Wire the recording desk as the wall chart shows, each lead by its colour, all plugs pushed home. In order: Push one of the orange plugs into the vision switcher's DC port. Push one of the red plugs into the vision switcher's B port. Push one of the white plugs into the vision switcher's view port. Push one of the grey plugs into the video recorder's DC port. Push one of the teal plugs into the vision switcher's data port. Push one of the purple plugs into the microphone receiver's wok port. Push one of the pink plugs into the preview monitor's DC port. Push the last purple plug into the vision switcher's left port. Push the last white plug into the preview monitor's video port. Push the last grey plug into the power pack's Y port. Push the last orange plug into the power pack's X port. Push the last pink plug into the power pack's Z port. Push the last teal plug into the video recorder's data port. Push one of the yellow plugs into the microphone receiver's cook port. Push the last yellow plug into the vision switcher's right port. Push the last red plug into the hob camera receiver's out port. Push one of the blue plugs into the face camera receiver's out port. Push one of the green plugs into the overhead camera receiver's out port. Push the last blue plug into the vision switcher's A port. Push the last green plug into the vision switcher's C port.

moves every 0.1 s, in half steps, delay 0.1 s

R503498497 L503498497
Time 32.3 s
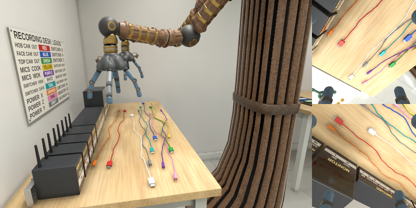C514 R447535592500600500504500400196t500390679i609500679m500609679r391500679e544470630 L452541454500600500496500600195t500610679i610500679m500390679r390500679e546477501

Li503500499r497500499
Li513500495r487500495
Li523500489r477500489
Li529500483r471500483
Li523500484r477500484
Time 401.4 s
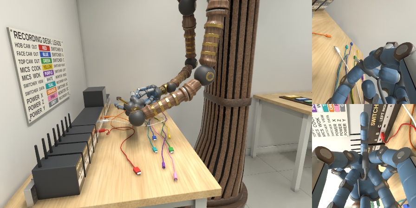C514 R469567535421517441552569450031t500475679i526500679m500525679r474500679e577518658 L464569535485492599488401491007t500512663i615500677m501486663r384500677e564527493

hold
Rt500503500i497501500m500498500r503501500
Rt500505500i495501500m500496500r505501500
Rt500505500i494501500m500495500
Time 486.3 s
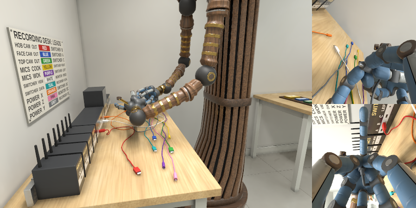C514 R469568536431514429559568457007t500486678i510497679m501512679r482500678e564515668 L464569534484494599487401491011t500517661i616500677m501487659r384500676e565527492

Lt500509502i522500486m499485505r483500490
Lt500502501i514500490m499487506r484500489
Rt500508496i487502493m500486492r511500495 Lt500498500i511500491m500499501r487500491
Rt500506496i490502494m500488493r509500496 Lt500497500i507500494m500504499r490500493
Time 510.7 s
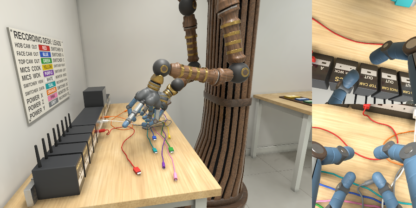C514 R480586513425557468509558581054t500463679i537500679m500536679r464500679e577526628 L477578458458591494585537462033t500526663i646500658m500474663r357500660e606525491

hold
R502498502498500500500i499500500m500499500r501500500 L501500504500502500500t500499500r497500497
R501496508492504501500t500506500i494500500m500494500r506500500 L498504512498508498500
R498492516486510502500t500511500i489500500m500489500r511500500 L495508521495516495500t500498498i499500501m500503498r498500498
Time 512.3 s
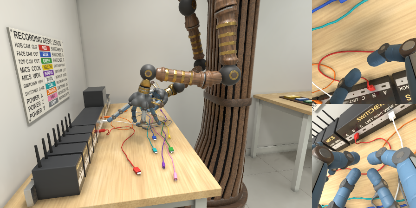C514 R477575529414534461528594520023t500478677i521500676m500520676r480500676e592521638 L471589484474597503540513409023t500521663i640500663m500479662r354500658e594527488

R503484523464504497500t500497502i505500503m500505503r494500503 L498510540493534493500r499500499
R505484523464502495500 L498510540495534493500i508500493r497500497
R505484523464500495500m500504502 L500510540495534493500i503500497r497500497
R507484523465500493500 L500508542495534493500r496500496
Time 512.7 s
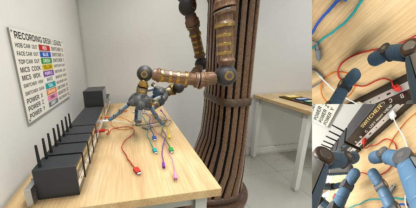C514 R477571534415525454532594490030t500475679i525500679m500524679r475500679e596518645 L471591494481598504512507401024t500522663i646500658m500478663r358500661e588528489

R507484521467498491500 L502508541495534493500r497500497
R507484521467498491500 L502508541495534495500r497500497
R507486519467496489500 L502506541495534495500
R509488520468494487500 L504506539495534493500
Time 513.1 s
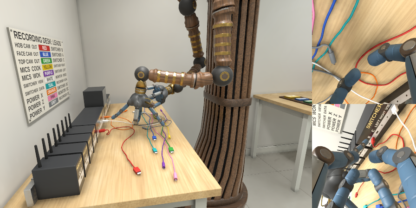C514 R478568538417519448539587470031t500475679i525500679m500525679r475500679e594516652 L471593502486599504489503401024t500522663i646500658m500478663r359500662e585528490

R509490522468494485500 L504506539495534493500r497500497
R509492520470494483500 L505506537495534495500
R508494515476496486500 L505506537495534495500r494500495
R506496511483496491500 L507504537495534493500
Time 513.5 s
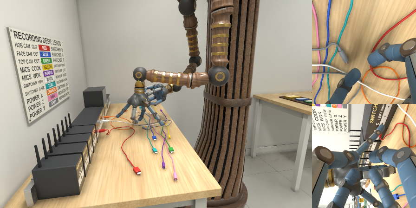C514 R480566542422516440550573454031t500475679i525500679m500525679r475500679e587514663 L471595510491600503463500407024t500522663i646500658m500478663r361500664e581528491

L509504538497534493500r493500493
L507504535497534493500r497500497
R502498500500500500500 L507502533497534493500r498500498
L509502534497532495500
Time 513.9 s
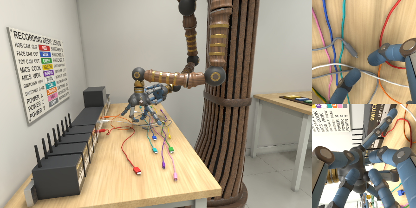C514 R480566543423515438553569451031t500475679i525500679m500525679r475500679e583512668 L473596518497600501440499420024t500522663i646500658m500478663r357500660e577528493

L508502527497526495500r495500496
L506500517499518496500
L503500509500510498500r498500498
R502500498
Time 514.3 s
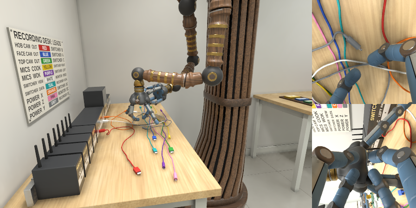C514 R480566543423515438553569451031t500475679i525500679m500525679r475500679e583512668 L474597523501600500426500432024t500522663i646500658m500478663r353500657e574528495

hold
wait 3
R503498496
hold
R501500496m499502501
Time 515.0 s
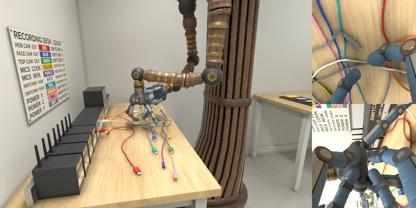C514 R481566543423515438553569451030t500475679i525500679m501524678r475500679e583512668 L474597524500600500426500432024t500522663i646500658m500478663r354500657e574528495

hold
hold
R502498498
R491496505498506498500m498503501 L505506497
R473490516494512497500 L511518492498498502500
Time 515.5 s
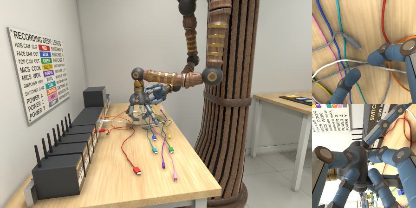C514 R480566543423515438553569451030t500475679i525500679m501524678r475500679e583512668 L474597523501600501426501433024t500522663i646500658m500478663r354500657e574528495

R455486532489520494500 L518532485
R443482546485528492500m501499500 L519542483
R435482555483532489500 L514542486500498502500
R437484559483532489500 L509534493
